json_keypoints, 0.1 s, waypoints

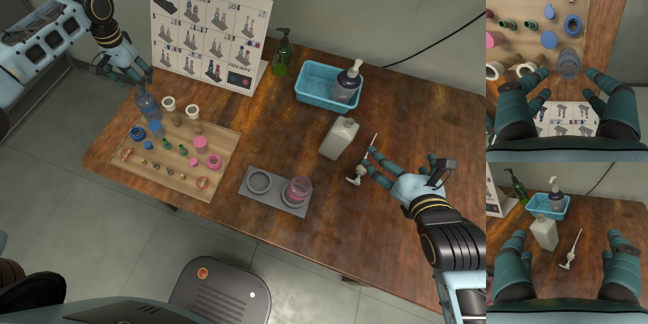R 548 -290 222, 86 19 -47, 21 -98 0, 112, tips 19 -66 131, 19 66 131, -19 66 131, -19 -66 131. L 558 418 185, 0 -1 -100, 1 100 -1, 51, tips 19 34 131, 19 -34 131, -19 -34 131, -19 34 131. Base. Camera 211 -41 711, 39 14 -91, 36 -93 1
{"right": {"points": [444.2, -312.4, 278.5, 533.6, -225.6, 221.7, 561.5, -354.3, 221.6], "thumb": [18.6, -66.0, 131.1], "index": [18.6, 65.9, 131.1], "middle": [-18.6, 65.8, 131.2], "ring": [-18.6, -65.9, 131.1]}, "left": {"points": [558.9, 419.2, 305.3, 558.7, 453.8, 185.1, 558.2, 382.6, 185.6], "thumb": [18.9, 33.9, 130.8], "index": [18.6, -33.5, 131.1], "middle": [-18.6, -33.7, 130.9], "ring": [-18.6, 33.5, 131.1]}, "base": [0.0, 0.0, 0.000]}

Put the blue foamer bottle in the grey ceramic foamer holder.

{"right": {"points": [444.3, -312.6, 278.4, 533.6, -225.7, 221.7, 561.5, -354.5, 221.4], "thumb": [18.6, -65.8, 131.2], "index": [18.6, 65.7, 131.2], "middle": [-18.6, 65.7, 131.2], "ring": [-18.6, -65.7, 131.2]}, "left": {"points": [560.2, 422.3, 290.2, 560.6, 458.1, 170.3, 560.2, 387.1, 170.1], "thumb": [18.9, 32.4, 130.6], "index": [18.6, -33.1, 130.9], "middle": [-18.6, -34.1, 130.9], "ring": [-18.6, 33.1, 131.0]}, "base": [0.0, -0.3, -0.001]}
